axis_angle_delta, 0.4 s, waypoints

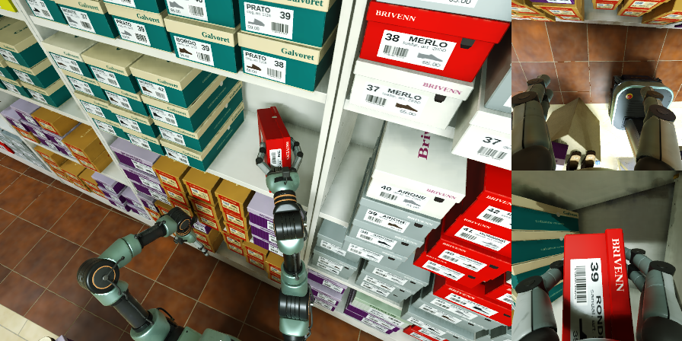R 608 50 1230, 83 50 23, 51 -86 1, 62, tips 0 -43 145, 12 36 146, -12 36 147. L 409 361 650, 0 0 -100, 0 -100 0, 126, tips 0 75 145, 12 -74 147, -12 -74 147. Camera 54 -191 1886, 53 31 -79, 45 -89 -5

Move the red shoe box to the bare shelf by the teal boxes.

right position: 2.4 0.7 -4.7; rotation: -0.51 0.86 0.00 5.9; gripper: 4.7; thumb: 0.0 3.4 -0.9; index: 0.0 -2.7 -0.7; middle: 0.0 -2.8 -0.7
left position: 0.1 0.0 0.0
